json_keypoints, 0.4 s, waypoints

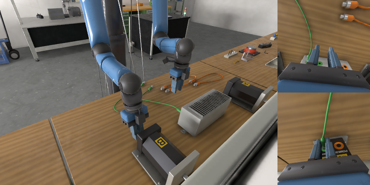R 560 -277 57, 23 0 -97, 0 100 0, 16. L 474 36 110, 1 0 -100, 0 100 0, 29. Base. Camera 866 -513 546, -64 49 -59, 59 80 2
{"right": {"points": [532.4, -276.9, 174.3, 560.1, -294.7, 57.4, 560.0, -258.4, 57.6]}, "left": {"points": [473.1, 36.0, 230.1, 473.9, 61.0, 110.2, 473.8, 11.8, 110.0]}, "base": [0.0, 0.0, 0.000]}

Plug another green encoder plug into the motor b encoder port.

{"right": {"points": [532.3, -276.9, 174.6, 559.7, -301.1, 57.7, 559.7, -251.8, 57.9]}, "left": {"points": [472.6, 36.1, 230.3, 473.5, 61.1, 110.4, 473.4, 11.9, 110.2]}}
